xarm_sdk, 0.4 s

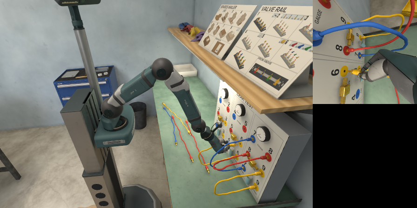R 677 -96 185, 83 38 -42, -3 -71 -70, 0, tips 16 36 125, 16 55 126, 6 43 70. Base. Camera 264 -769 909, 3 86 -52, 100 -7 -6
arm.set_servo_cartesian([677.5, -96.0, 185.4, -120.7, -35.3, -46.2])
arm.set_gripper_position(0)
arm.move_thumb(16.2, 36.3, 125.3)
arm.move_index(16.4, 55.2, 126.0)
arm.move_middle(6.3, 43.4, 69.6)
base.move(0.0, 0.0, 0.0)

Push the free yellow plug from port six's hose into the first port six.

arm.set_servo_cartesian([687.0, -96.5, 184.7, -118.6, -37.5, -47.5])
arm.move_thumb(16.0, 46.6, 122.3)
arm.move_index(17.8, 46.1, 123.1)
arm.move_middle(6.3, 43.4, 69.8)
base.move(0.2, 0.0, 0.0)
